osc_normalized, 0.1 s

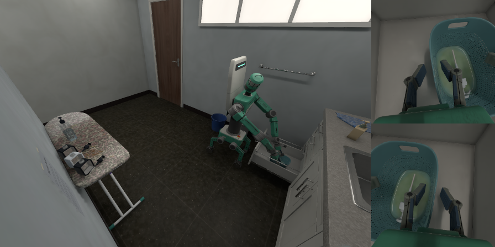R 632 -46 266, 65 13 -75, -3 -98 -19, 35. L 636 108 267, 64 -17 -75, -3 -98 19, 35. Base. Camera 368 -1607 1560, -49 66 -57, 79 61 2

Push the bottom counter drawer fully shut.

[-0.027, -0.015, 0.072, 0.000, 0.000, 0.000, 0.40, -0.021, 0.010, 0.066, 0.000, 0.000, 0.000, 0.40, 0.000, 0.000, 0.000]
